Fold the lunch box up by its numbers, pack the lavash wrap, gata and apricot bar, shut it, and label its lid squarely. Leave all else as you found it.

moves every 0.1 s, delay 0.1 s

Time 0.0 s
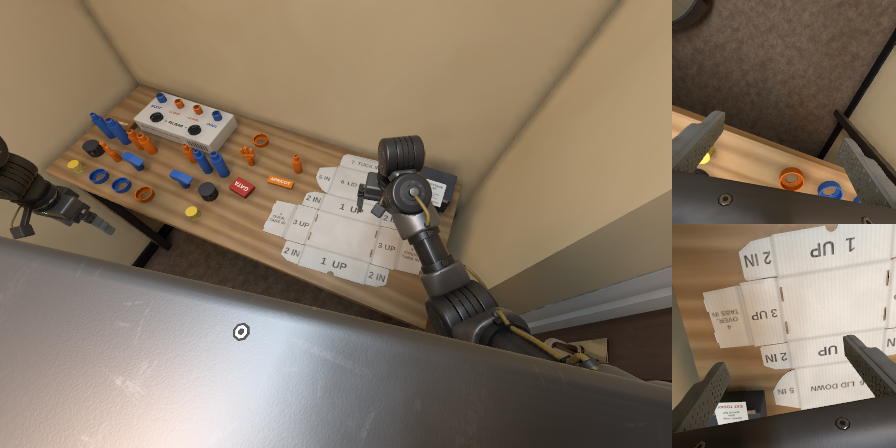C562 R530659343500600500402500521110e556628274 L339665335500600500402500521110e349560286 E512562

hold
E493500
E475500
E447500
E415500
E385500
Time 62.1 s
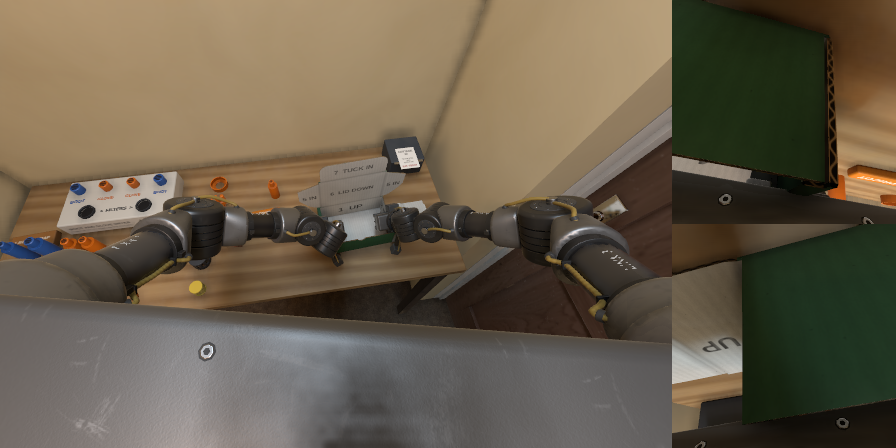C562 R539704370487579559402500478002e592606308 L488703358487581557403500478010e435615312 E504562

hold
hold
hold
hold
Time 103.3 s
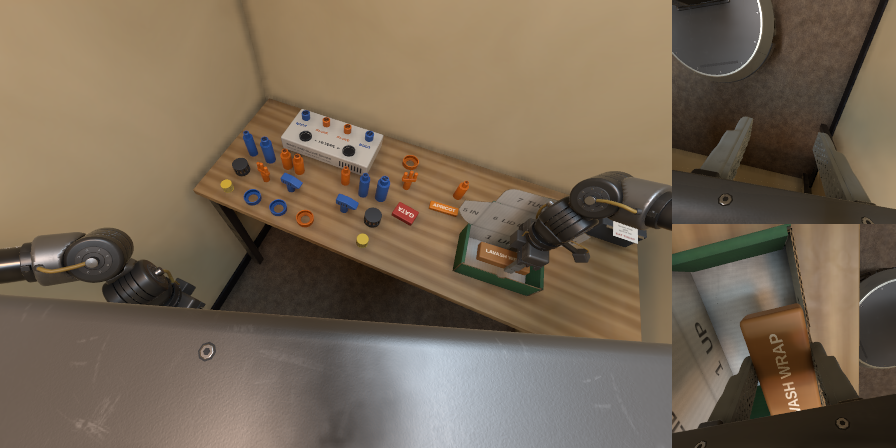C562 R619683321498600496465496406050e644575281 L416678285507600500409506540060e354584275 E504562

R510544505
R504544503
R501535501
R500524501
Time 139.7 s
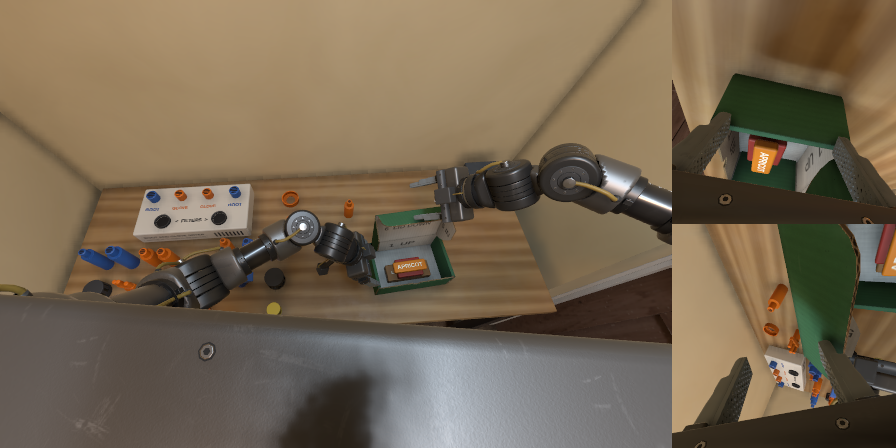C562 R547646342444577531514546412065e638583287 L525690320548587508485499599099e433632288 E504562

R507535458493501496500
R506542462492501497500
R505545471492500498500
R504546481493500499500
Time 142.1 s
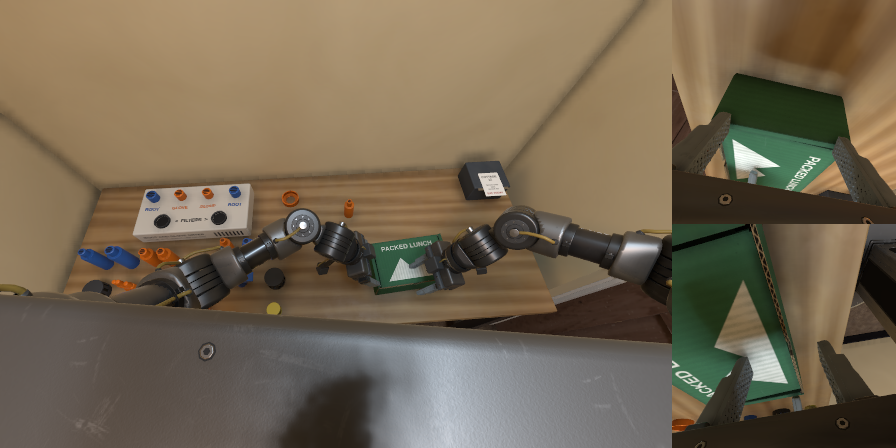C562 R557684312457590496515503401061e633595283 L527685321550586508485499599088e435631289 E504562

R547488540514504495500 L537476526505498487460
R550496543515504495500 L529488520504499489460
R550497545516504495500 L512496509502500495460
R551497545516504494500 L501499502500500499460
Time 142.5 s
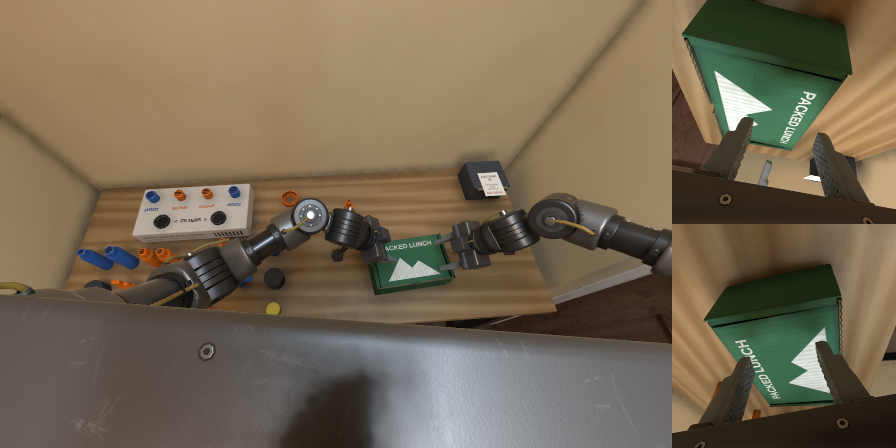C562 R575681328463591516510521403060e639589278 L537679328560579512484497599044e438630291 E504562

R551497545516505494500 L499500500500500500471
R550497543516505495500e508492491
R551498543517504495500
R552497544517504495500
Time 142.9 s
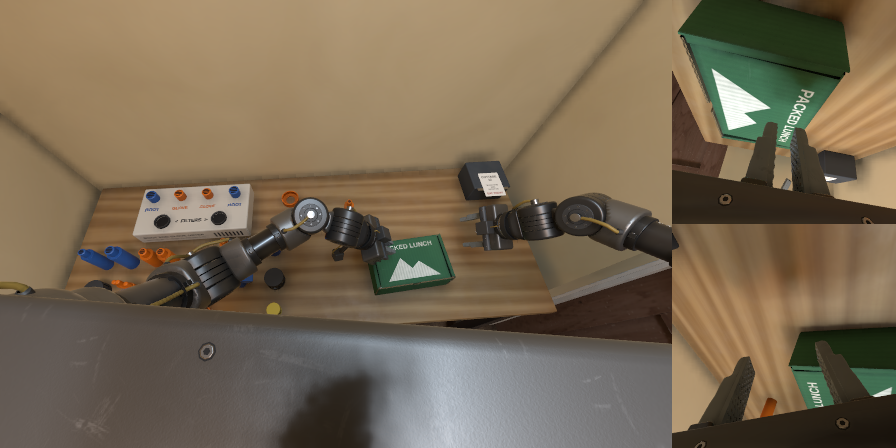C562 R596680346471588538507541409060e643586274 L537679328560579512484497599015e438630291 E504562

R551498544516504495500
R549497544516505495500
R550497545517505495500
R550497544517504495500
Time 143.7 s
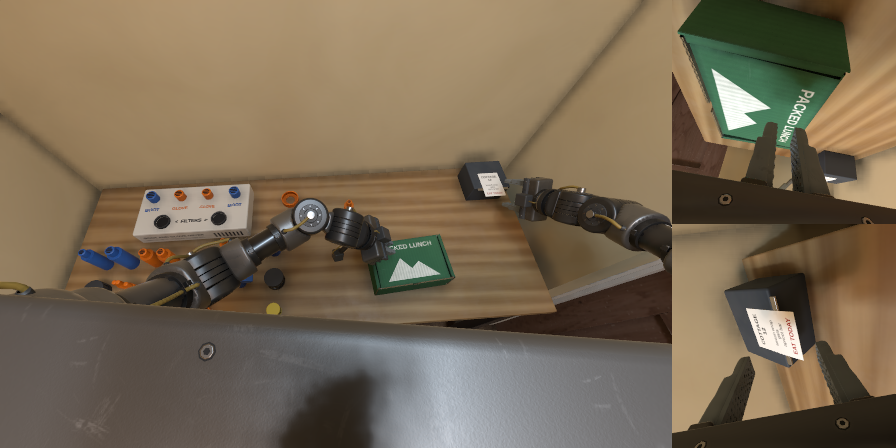C562 R629679375484571569505570429060e639591276 L537679328560579512484497599015e438630290 E504562

R499499500501500500500
hold
hold
hold
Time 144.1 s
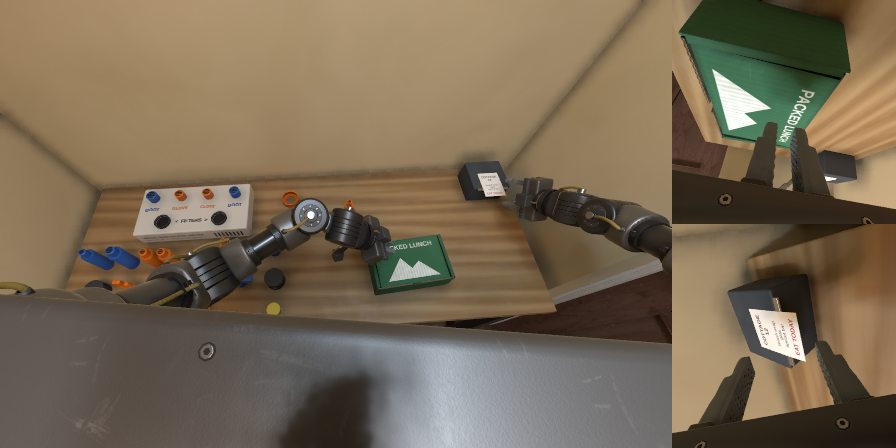C562 R629678375484570569505571430060e639591277 L537679328560579512484497599015e438630291 E504562

hold
R498499498 L499500499
L498500498
hold
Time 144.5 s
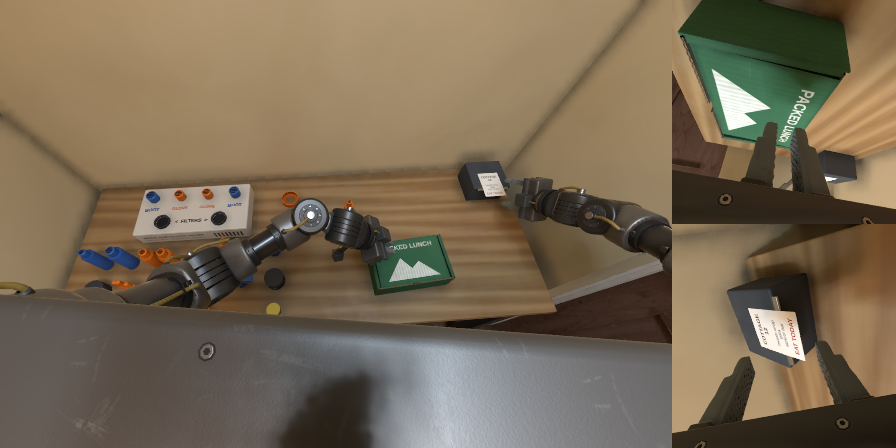C562 R628678375484570569505571430060e639591276 L537679328560579512484497599015e438630291 E504562

hold
hold
R497510510 L500500500
R494519520
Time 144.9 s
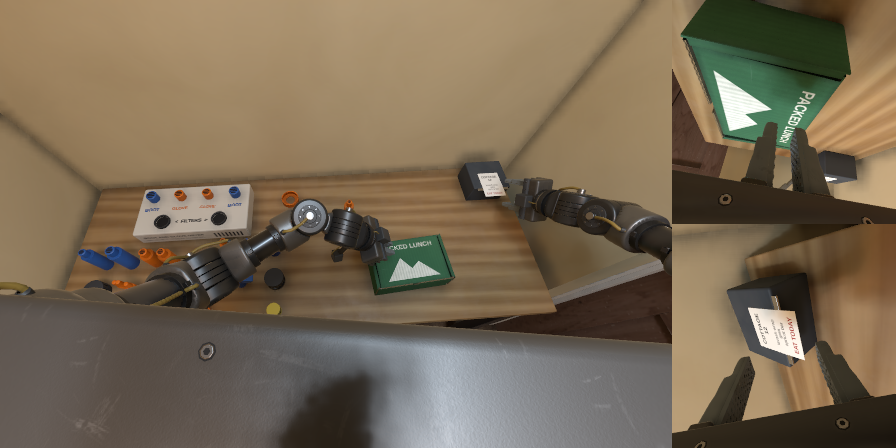C562 R628679376484570569505571430060e638592277 L537679328560579512484497599015e438630291 E504562

R492522523
R495517519
R497510510
hold
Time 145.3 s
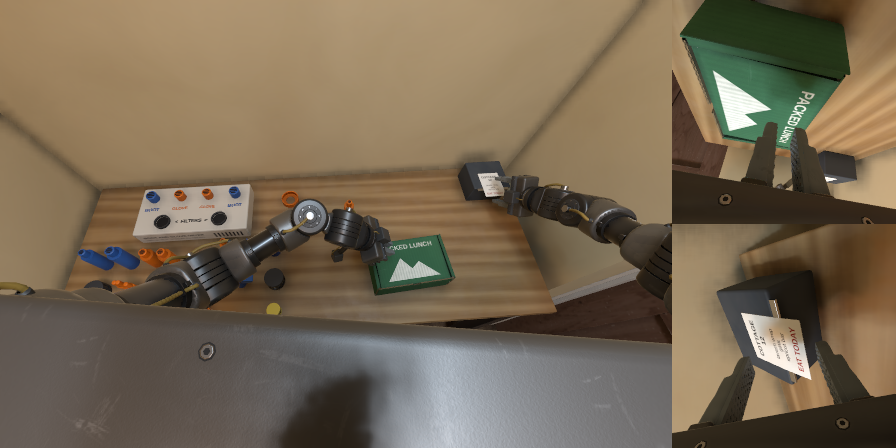C562 R626686383484570569505571429060e629598285 L537679327560579512484497599015e438630290 E504562

hold
hold
hold
R500500500500500500460
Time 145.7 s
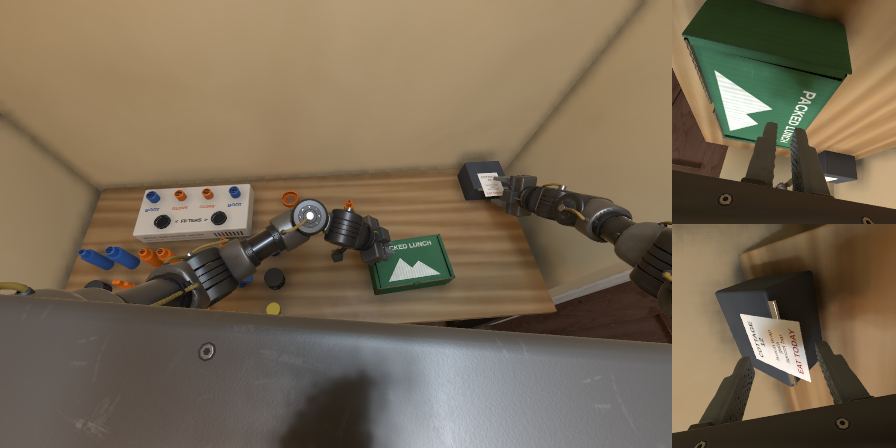C562 R626686383484570569505571430060e628598286 L537679328560579512484497599015e438630291 E504562

R500500500500500500460
R500500500500500500460
R500500500500500500460
R499500500500500500460
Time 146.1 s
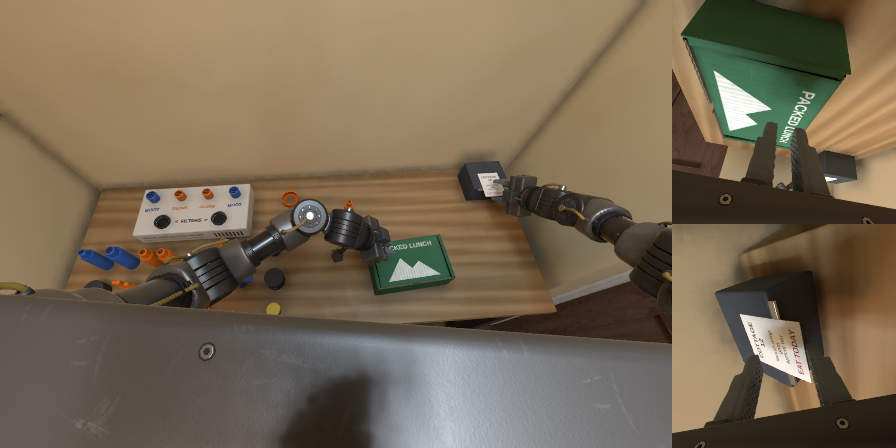C562 R626687383484570569505571429036e628598286 L537679328560579512484497599015e438630290 E504562

R499499501500500500471
hold
hold
hold
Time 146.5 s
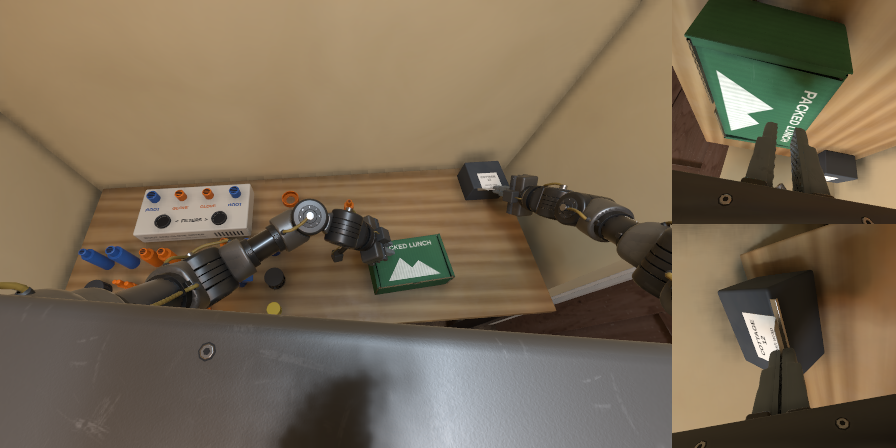C562 R627685383484570569505571430000e629597286 L537679328560579512484497599015e438630291 E504562

hold
hold
R499500503
R499494503
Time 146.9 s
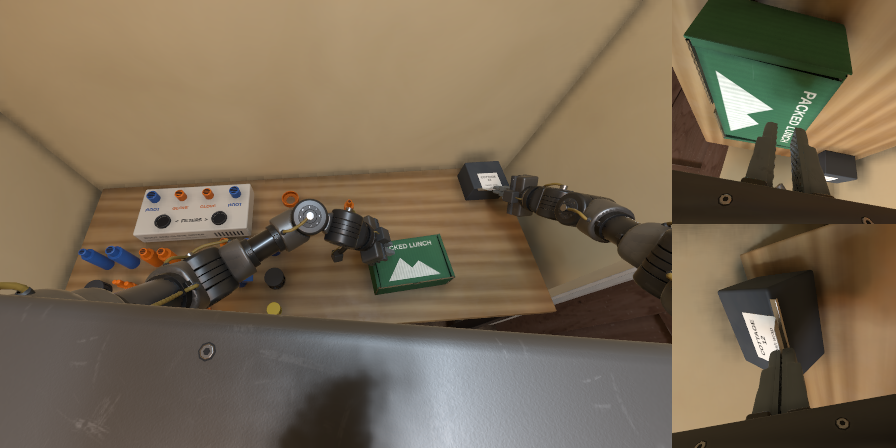C562 R626685383484570569505571430000e629597286 L537679328560579512484497599015e438630291 E504562

R499486504
R499478505
R499473502
R500469500e518479494
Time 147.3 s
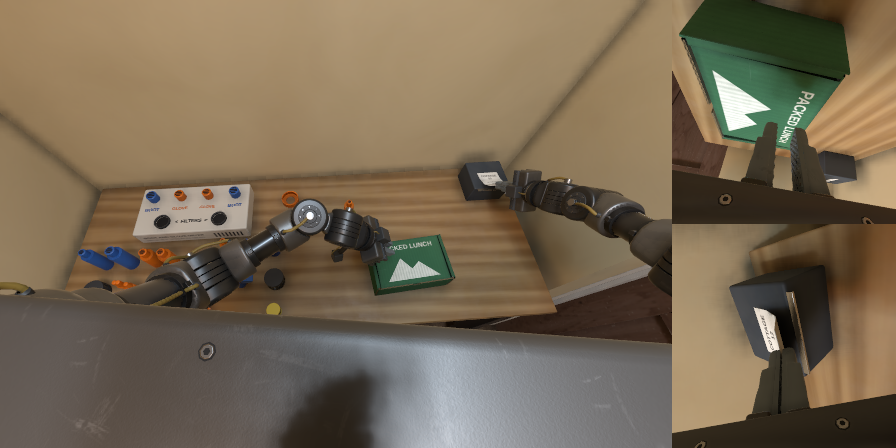C562 R626680383484571569505570429000e632594284 L537679327560579512484497599015e438630290 E504562

R501465495e522475489
R498465488
R480475477497499500500
R459490467495499500500
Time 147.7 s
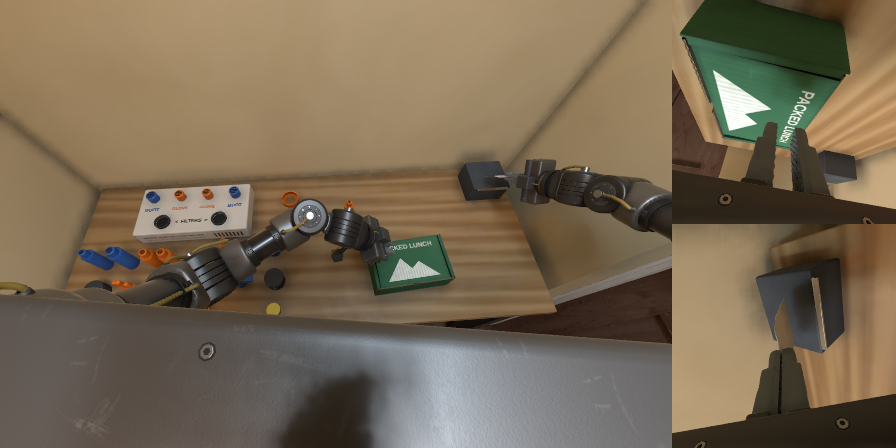C562 R624666379484571568506570429000e642584278 L537679328560579512484497599015e437630290 E504562

R446499462493498499500
R444502461493498499500
R444502463493498499500
R445503462493498500500
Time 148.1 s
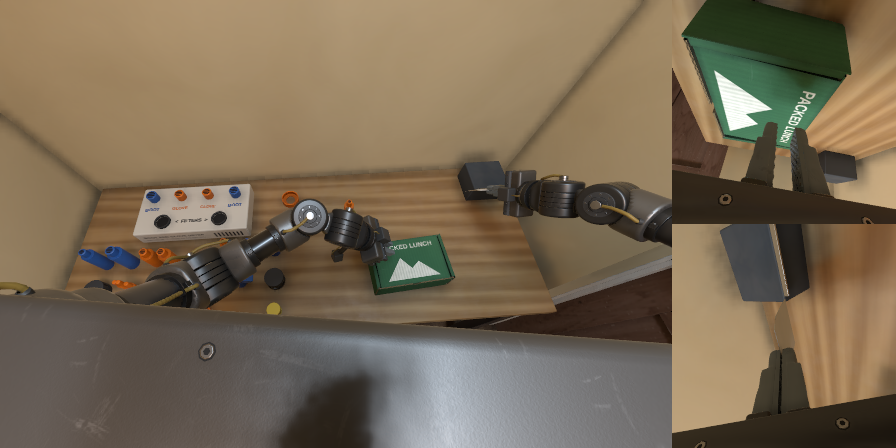C562 R603666364484577561508563423000e645583274 L537679328560579512484497599015e438630290 E504562

R445501462493498500500e496504505
R446501461493498500500e494505508
R445501462493498499500e490508513
R444502462493498499500
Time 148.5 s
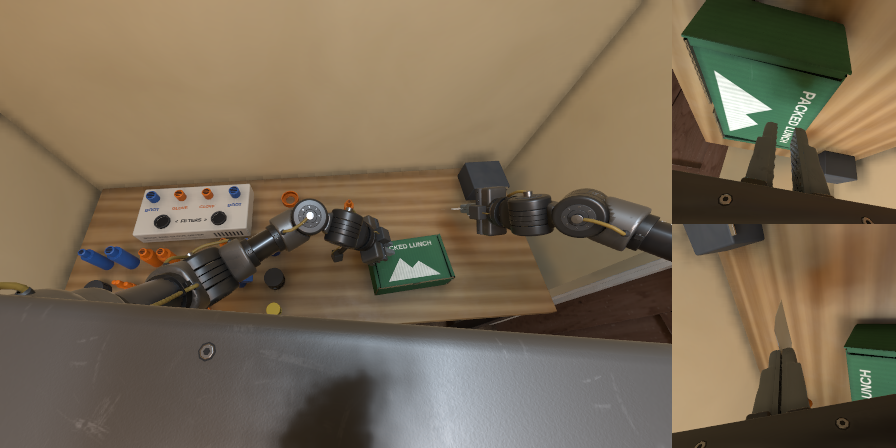C562 R581666349483583553510555417000e642586276 L537679328560579512484497599015e438630291 E504562

R445502463493498499500
R445502461492498500500
R445501461492498500500
R449502464493498499500
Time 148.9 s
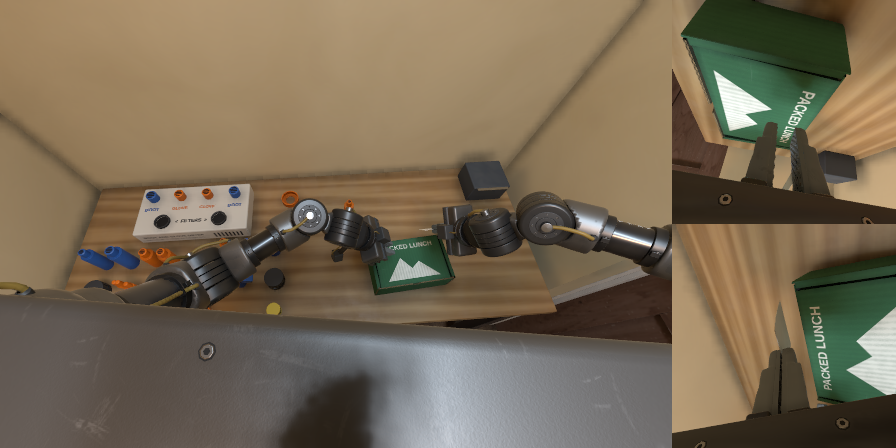C562 R560667333483588545513547413000e633592285 L537679328560579512484497599015e438630290 E504562

R467509477496499499500
R486515491
R499516498e498506496
R502511499
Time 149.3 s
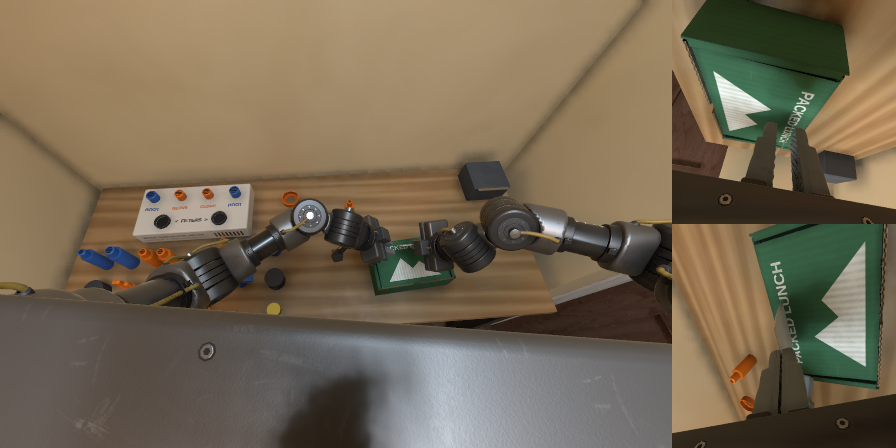C562 R551671327483589542514544411000e627597288 L537679328560579512484497599015e438630290 E504562

R502508495
R501509490
R501511486
R502514485 L502500500
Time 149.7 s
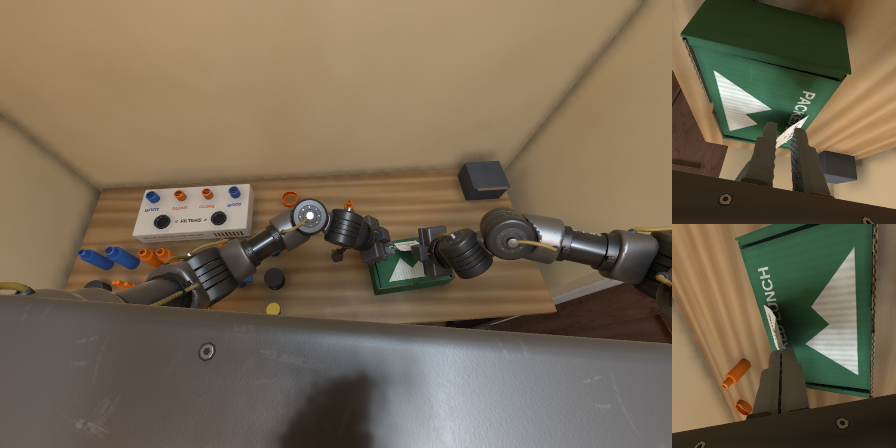C562 R552674324483590541514544411000e628598286 L537679327560579512484497599015e438630290 E504562

R503517486 L517504502
R503520487 L532508504
R502521490 L537510505
R501519492 L531511505500499500500
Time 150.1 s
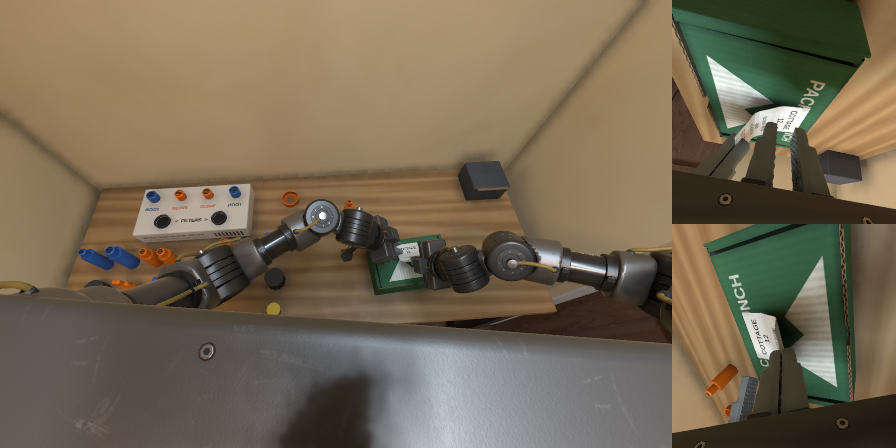C562 R553682319483590541514544411000e629603278 L546681329560579512484497599015e447628292 E504562

R500511496 L519512503
R499504498 L509513501
L503513500
L502511500
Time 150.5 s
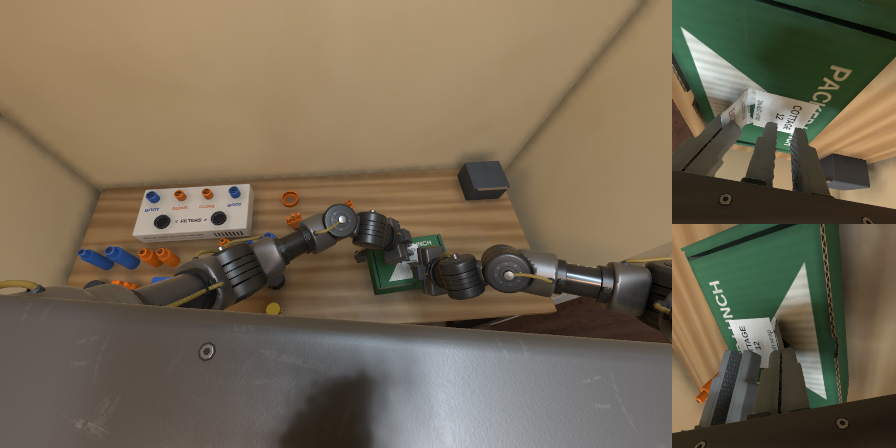C562 R553685318483589542514544411000e629604277 L552686330560579512483497599015e453627292 E504562

L501509501
L501507500
hold
hold
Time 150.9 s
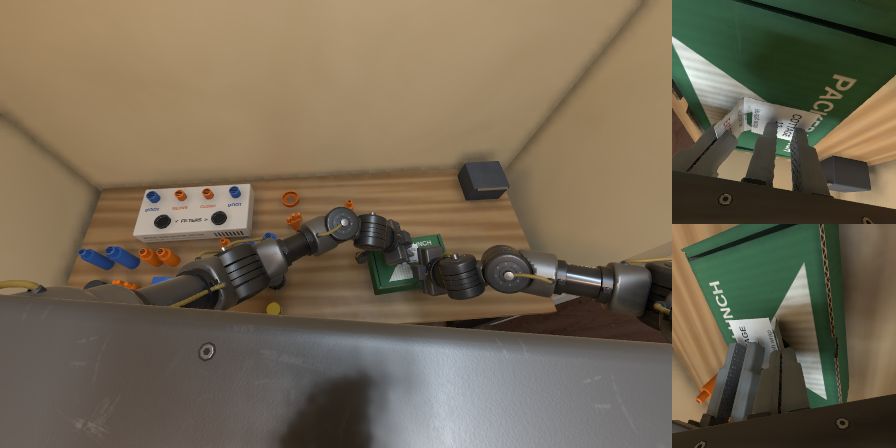C562 R553685318483589542514544411000e630604277 L553688331561578513483497599015e454627292 E504562

R500500500499500500512
hold
hold
hold
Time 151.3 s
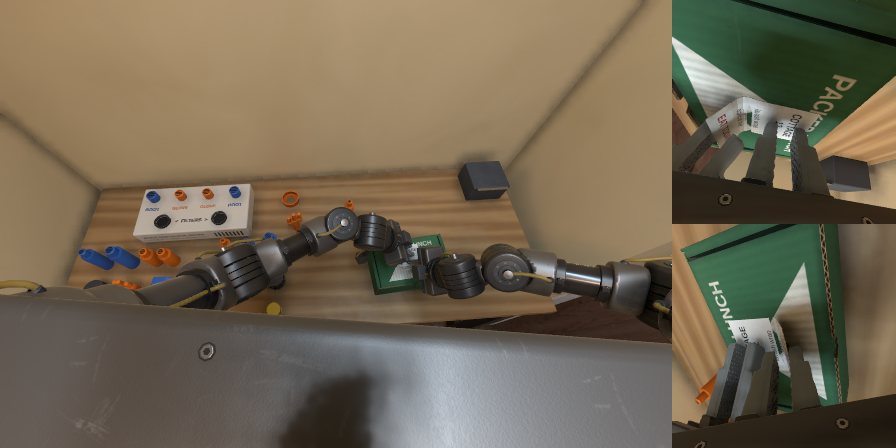C562 R553685318484590541514543411012e629604277 L553688330561578513483497599015e453627292 E504562

R500499499
R501499494
R503498489
R504493482
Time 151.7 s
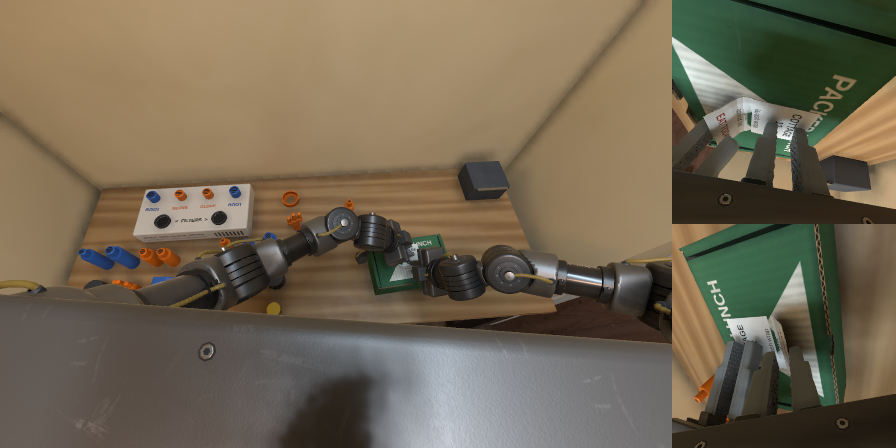C562 R553685316484590541514543411012e630604277 L553688330561578513483497599015e454627292 E504562

R503488482499499502488
R501489494492495511500
R498494510484491521500e514472513
R498502524478489527500
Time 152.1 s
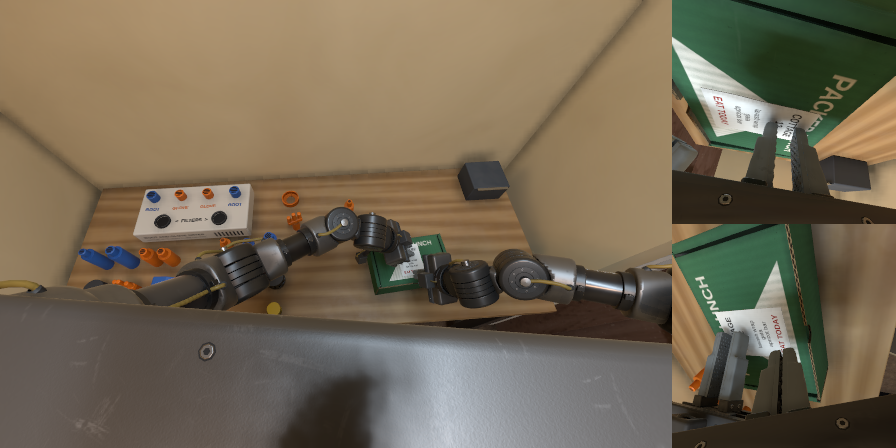C562 R554681312474590535514539409000e634602274 L553688331561578513483496599015e454627293 E504562

R497509528478490527500
R498514521485494519500
R500516511
R500514502
